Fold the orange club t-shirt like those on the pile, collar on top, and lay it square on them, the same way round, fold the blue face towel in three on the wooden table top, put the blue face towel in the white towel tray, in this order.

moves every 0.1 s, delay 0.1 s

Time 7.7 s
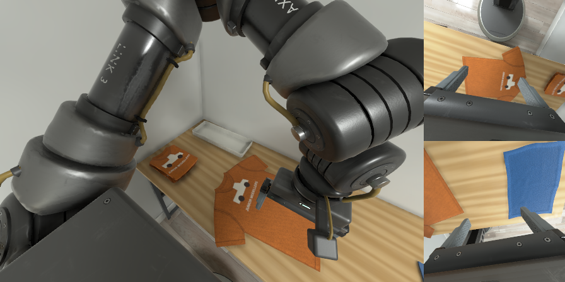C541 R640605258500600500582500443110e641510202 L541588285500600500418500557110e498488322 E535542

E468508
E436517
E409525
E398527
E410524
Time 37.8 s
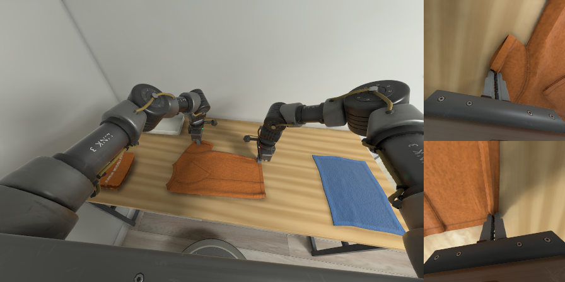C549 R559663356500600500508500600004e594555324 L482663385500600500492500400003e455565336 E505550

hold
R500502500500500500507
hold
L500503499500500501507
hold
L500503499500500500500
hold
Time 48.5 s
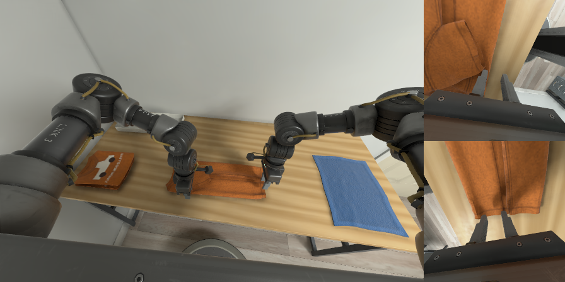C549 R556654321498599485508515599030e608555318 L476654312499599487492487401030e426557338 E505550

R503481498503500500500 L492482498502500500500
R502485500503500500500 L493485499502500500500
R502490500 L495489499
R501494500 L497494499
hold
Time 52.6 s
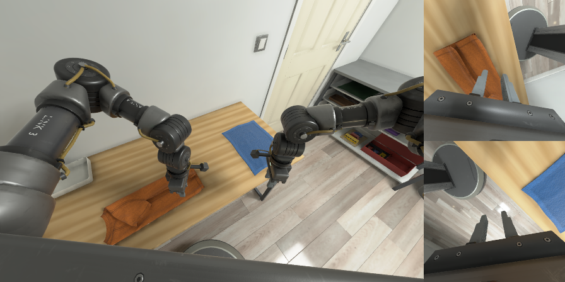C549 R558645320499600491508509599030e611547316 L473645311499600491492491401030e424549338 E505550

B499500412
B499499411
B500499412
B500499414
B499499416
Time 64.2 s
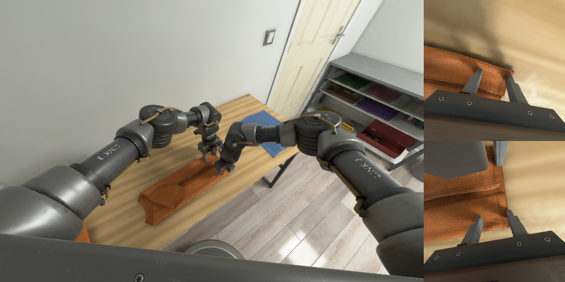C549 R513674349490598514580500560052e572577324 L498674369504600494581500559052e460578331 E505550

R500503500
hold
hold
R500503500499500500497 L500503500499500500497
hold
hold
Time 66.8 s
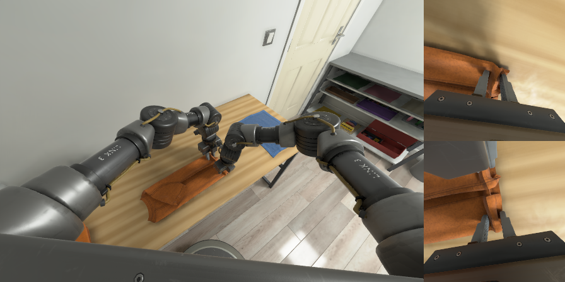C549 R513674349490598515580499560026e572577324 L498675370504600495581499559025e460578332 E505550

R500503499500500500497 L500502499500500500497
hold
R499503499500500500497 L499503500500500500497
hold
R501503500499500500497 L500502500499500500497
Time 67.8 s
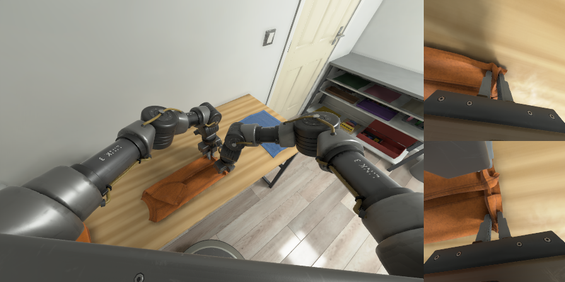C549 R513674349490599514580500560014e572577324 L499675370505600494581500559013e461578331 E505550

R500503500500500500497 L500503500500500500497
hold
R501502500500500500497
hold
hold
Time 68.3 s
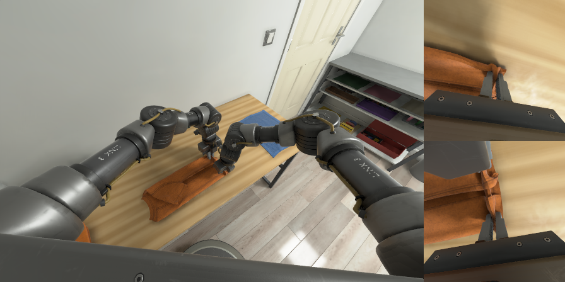C549 R513674349490598514580500560008e572576325 L499674370505600495581499559010e461578332 E505550

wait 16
L499503500500500500495
L499503500500500500495
L500503500499500500495
hold
hold
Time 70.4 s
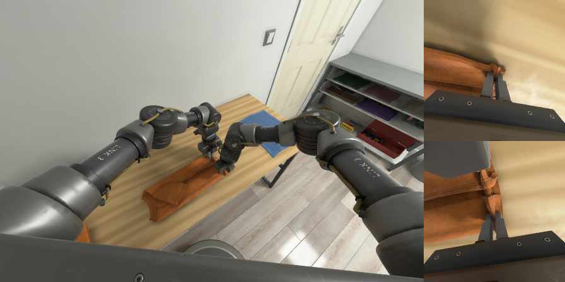C549 R513674349490598514580500559008e572576325 L499674370505600495581499559007e461578332 E505550

hold
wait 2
R501498501 L500498500
R502493502 L501493501
R503486503 L502486502
R504481503 L504481502
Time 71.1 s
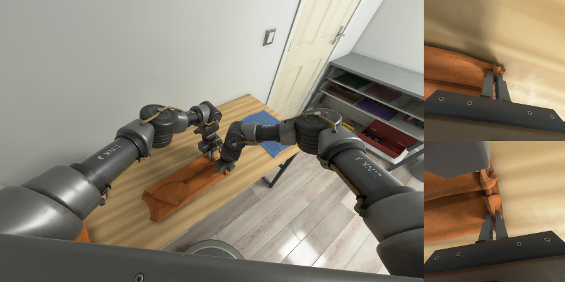C549 R514672349490598514580500559008e572575324 L499673370505600494581500559007e461577331 E505550

R505477502 L505477503
R506475503 L506475503
R506475504 L506474504
R506475505 L505475504
R506475505 L506475505
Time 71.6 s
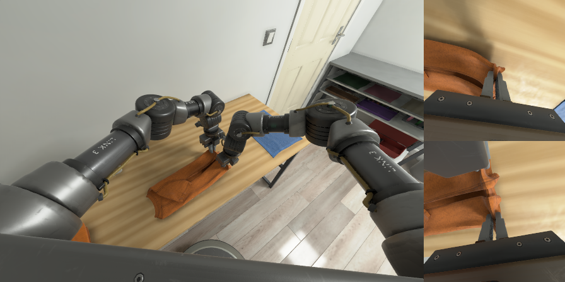C549 R516661351490598514580500559008e576568326 L501661372505600494581500559007e460570333 E505550

R506475504 L506476505
R506476504 L507475504e508480501
R507475505 L508475505e508477499
R508476506 L508476505e510477499
R508476506 L508476506e512480497
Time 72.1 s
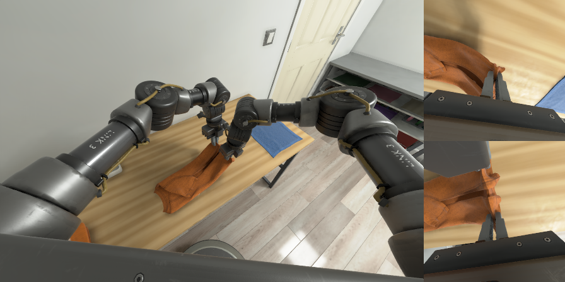C549 R519649353490598514580500559008e580560326 L505649374505600494581500559007e464561334 E505550

R508476506e508479499 L508476506
R509476506 L509476506
R509476507 L508476506e515484495
R509478506 L509477506
R508479506 L508478506
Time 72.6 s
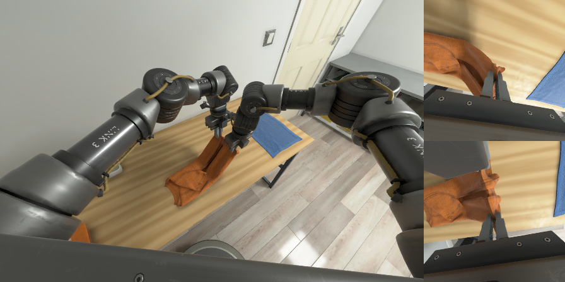C549 R524637357490598514580500559008e584550326 L509637377505600494581500559007e471552332 E505550

R507481505 L508481506e515488493
R506486504 L506486504e511491495
R504490503 L504490503
R502495502
hold
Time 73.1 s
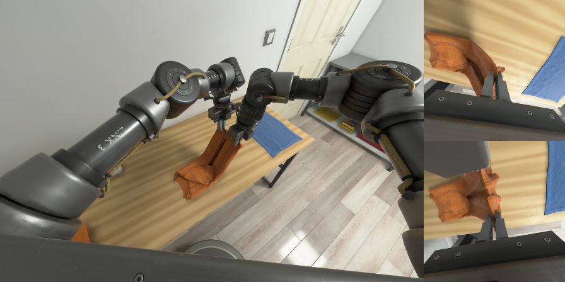C549 R527629359490598514580500559008e587545325 L512629380504600494581500559007e477548329 E505550

R500500500
hold
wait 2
R497500497 L496501497
R493500495 L492501495
R487500491 L487500492501499500500e465486515
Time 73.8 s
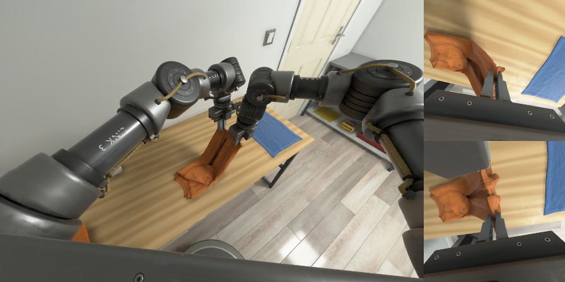C549 R526629359490598514580500559008e587545325 L512630379504600494581500559007e477548329 E505550

R484501489501500499500 L484500489501499499500e457484515
R482502487 L482501487501500499500e456488514
R481502487501500499500 L481502486
R481503487 L482503486500500499500
R482504487501500499500e481493502 L482503486501500498500
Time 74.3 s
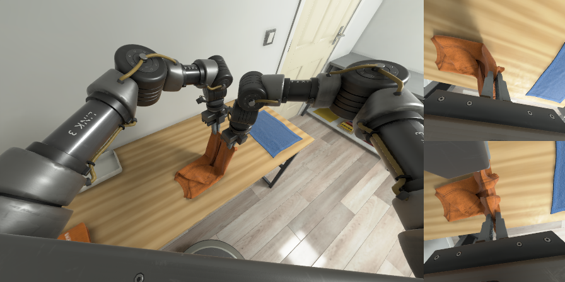C549 R519630353491598515580498559008e581545326 L504630374505600496580498560007e459542335 E505550

R481504486e477490502 L482503486
R481503486501500498500e477492502 L481504486
R481504486e480500502 L481505487500500499500
R483508486501500499500e479503501 L481508486500500499500
R482509487501499499500e479505501 L482508487501500498500
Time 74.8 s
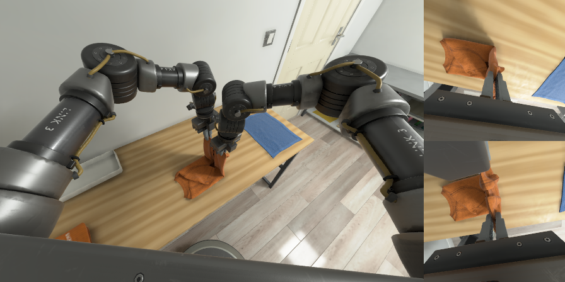C549 R510633347493598517580495559008e571544327 L495633367508600497580496559007e442542338 E505550

R482509487501499498500 L482509487
R482509488 L482509488501500498500
R483511487501500499500 L482511487
R484511488501500499500 L483511488501500499500
R485512488501500498500 L485512489501500499500
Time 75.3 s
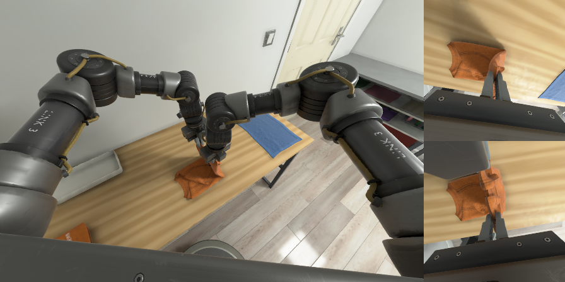C549 R501638340495598518580493560007e561547328 L486638361510599499580492559007e428545338 E505550

R485513490 L485513489501500499500
R485514490501500499500 L486514490501500498500
R486516490502500499500 L486516490
R487517490502500498500 L487517490501500498500e480517497
R488518491 L488518491
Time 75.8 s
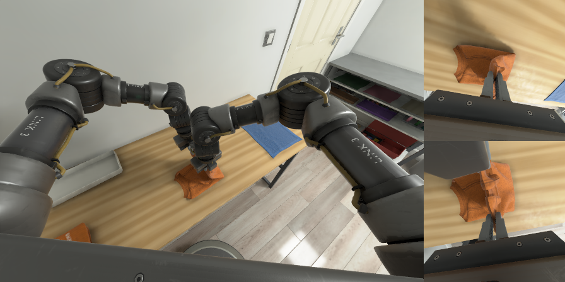C549 R494645335498598520580490560007e550553326 L479645356513599500580489559007e418550337 E505550

R488519492501500499500e480513495 L488519492501500499500
R489519493501500499500e481509495 L489519493501500499500
R491520492501500498500e481514494 L490520492501500498500
R492520493501500498500 L492521493501500498500
R492520494 L492520494502500498500
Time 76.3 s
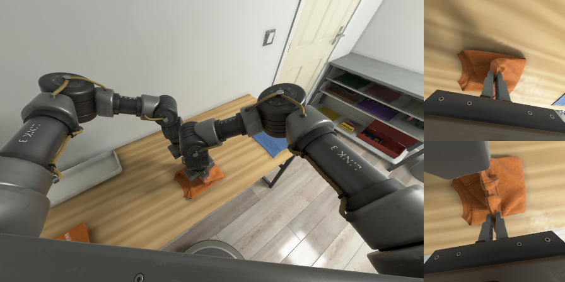C549 R488654331501598522579486559007e541558324 L473653352515599502580487559007e411557335 E505550

R493521495501500499500 L493522494
R494522495501500499500 L493521495501500499500
R495520496501500499500 L495520496
R496518496501500499500 L495518497501500499500
R497513498 L497514498
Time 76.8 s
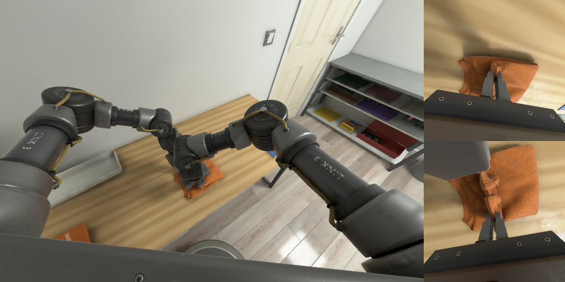C549 R484664328503597523579484559007e535567321 L470664349517598504579484559007e407565333 E505550

R498509498 L498509499
R500505499 L500505499
hold
hold
R500500500
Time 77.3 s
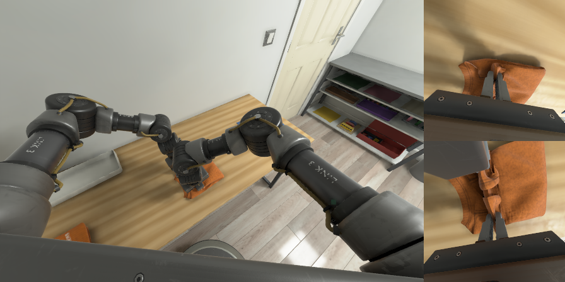C549 R483668327503597524579483559007e533571320 L469669348518598504579483559007e406568332 E505550

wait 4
R501500500498500502540 L501500500498500502540
R502500501496500505540 L501499501496500505540
R503499502495500507540e524506507 L502499502495500507540
R503499502495500507532 L503499502495500507540
R502499501495500507500e526509505 L503499501495500507500
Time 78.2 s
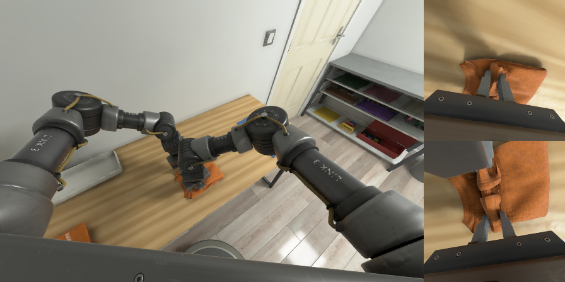C549 R484668328498598520580490559033e539571322 L469668349513599500580490559024e411567334 E505550

R500498501496500507500 L501498501496500506500
Re516507502 L500499500497500504500
R500500500 L500500500499500502500
hold
hold
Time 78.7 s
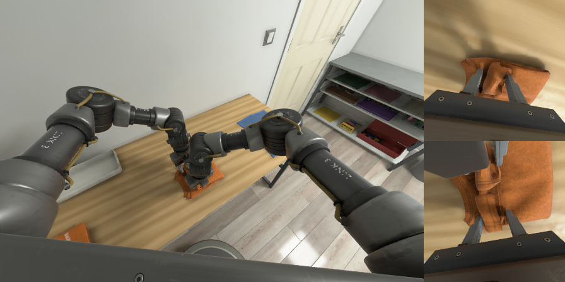C549 R484667328490598514580500560050e547574323 L470667349504600494580500559050e418565336 E505550

hold
hold
hold
R501500501498500502500 L501501500498500502500
R502501501496500504500 L502501501497500504500
R502502501495500507500 L502501501495500507500
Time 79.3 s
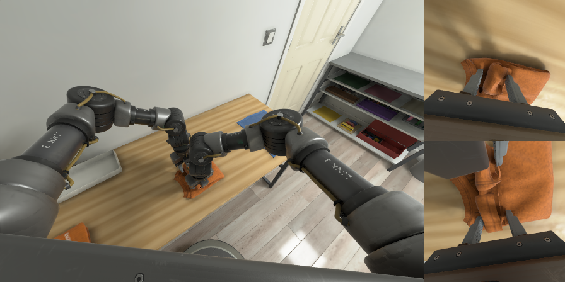C549 R484667328489598514580501560050e548574323 L470668349503600494580501559050e419566336 E505550

R501502499494500508500 L500501500494500508500
R496501496495500508500 L496501496494500508500
R490500493496500506500 L490501493496500506500
R486501490497500505500 L486501490497500505500
R485501489497500504500 L484500489498500503500
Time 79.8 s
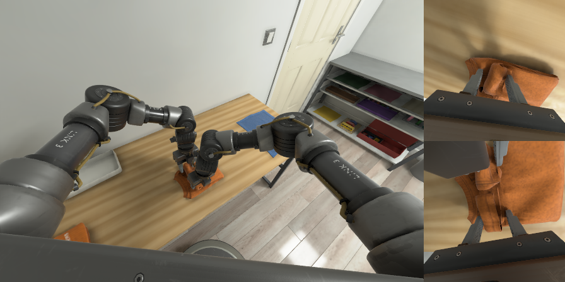C549 R483668327478597505579515559050e555577323 L468668348492599485580515559050e428566337 E505550

R486501489 L486500489498500502500
R487500490499500501500 L487500490
R487500491 L488501490499500501500
R487500491499500501500 L487501491
R487501490 L487501490
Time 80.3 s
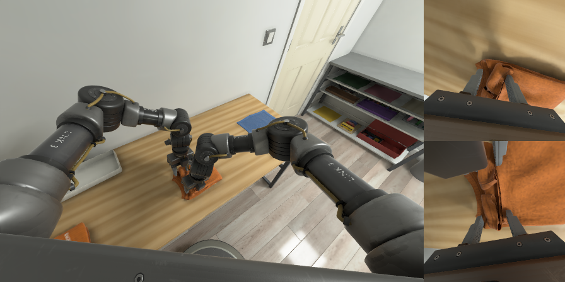C549 R476668322474597502579520559050e552580322 L461668343488598482579520558050e423566336 E505550

R487501490 L486500490500500501500
R486500490 L487500490
R487499490 L487500490
R490499492501500500500 L490499492
R494498495501500499500 L493498495500500499500
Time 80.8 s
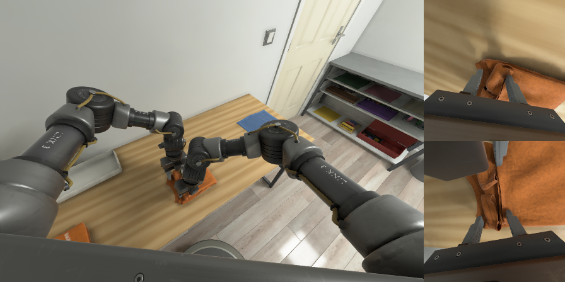C549 R470669317473596502578521558050e546581321 L455669338488598482579520558050e417566335 E505550

R497494497502500498500 L497493498501500498500e488492498
R498489499502500497500 L498489499502500497500e489489499
R499486499502500497500 L499486499502500497500
R499485499502500497500 L499485499502500497500
R500487500 L500487500
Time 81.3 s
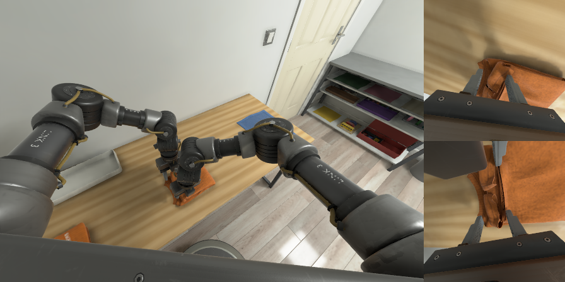C549 R468665316477597504579516559050e542579320 L453665337491598485579516559050e411562334 E505550

R500490500501500499500e496489502 L500490500501500499500
L501495500
R500498500
hold
L500500500
hold
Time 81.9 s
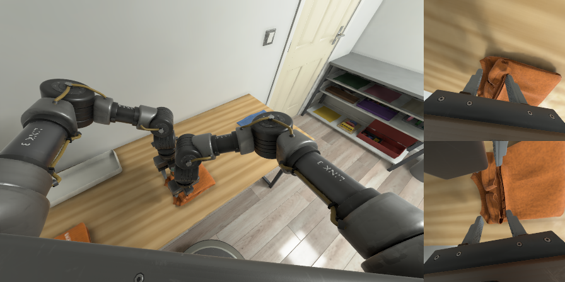C549 R468661316479597506579514559050e540575321 L453661337493599486580514559050e409560334 E505550

R502500501500500500460 L501500501500500500460
R505500503500500499460 L504500503500500499460
R508500505501500499460 L508500505501500499460
R511500508501500498500 L512500508501500498470
R513500509501500498473 L513500509502500498500
R514500510502500498500 L514500510502500498500
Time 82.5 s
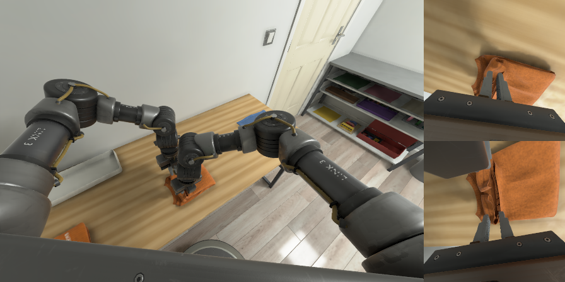C549 R471661318480598507580512559014e542574322 L456661339495599487580512559007e410560334 E505550

R513500509502500498500 L513500509502500498500
R511500509502500497500 L511500509502500498500
R510501508 L510501507502500497500
R508505506501500498500 L508505506
R507510504501500498500 L506510505501500498500
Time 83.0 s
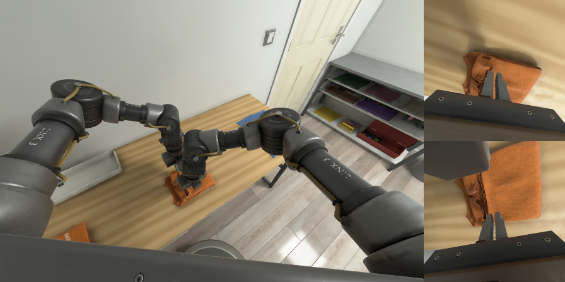C549 R477661323484598509580507560006e545573323 L462661343499600490580507559006e413561335 E505550

R504514502 L504514503
R502516501501500499500 L502516501
R501516501 L501516500
R501515500 L501515500
R501513500 L501514500
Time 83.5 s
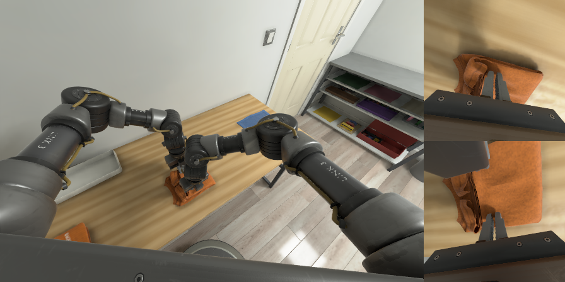C549 R478669324486598511580505560006e545577322 L463669344500600491580506559006e415565335 E505550

R500512500 L500511500
R500509500 L500508500
R500506500 L500506500
hold
hold
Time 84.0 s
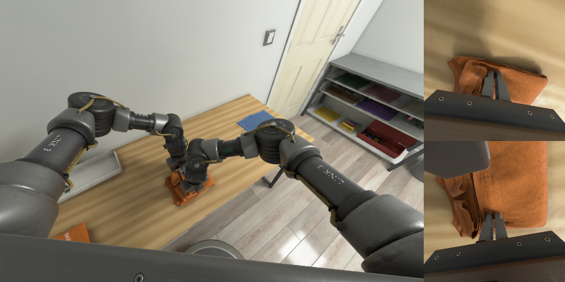C549 R478673324486598511580505560006e544580321 L464673345500600491580506559006e416569335 E505550

hold
R497502498500500500540 L497502498500500500540
R495501497500500500540 L495501496500500500540
R493501495500500501540 L493501495500500500540
R494501496500500500540e495498499 L493501495500500500540
R495501496500500500540 L494501496500500500540
